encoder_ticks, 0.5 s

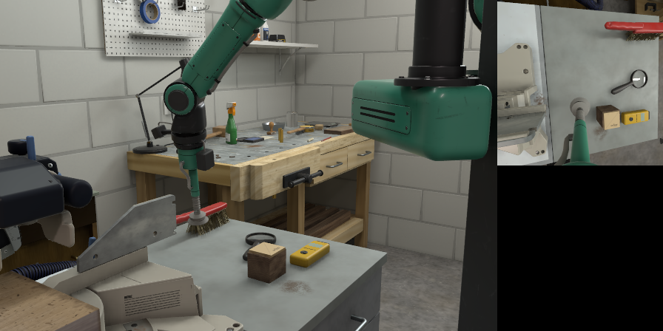R joints -53 65 10 61 -17 41 20, 437 421 949, 19 -7 -98, 71 -68 19, 40. Torso joints 912. Camera -569 476 1272, 97 -16 -20, -16 -99 -1
1440,2791,2165,2747,1853,2515,2270,40,912

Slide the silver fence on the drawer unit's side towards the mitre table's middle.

1392,2812,2155,2714,1823,2546,2336,40,912
